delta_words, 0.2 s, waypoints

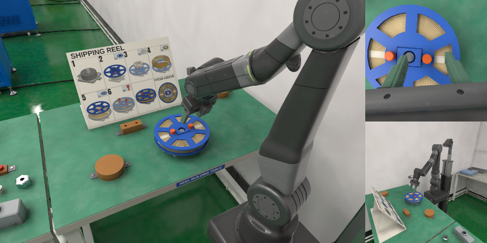R 41 546 725, -23 92 31, 81 1 58, 58. Base. Camera 1464, 1 62 79, 100 -2 0

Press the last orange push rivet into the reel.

R right 6 up 40 near 7 open 40 B500500500
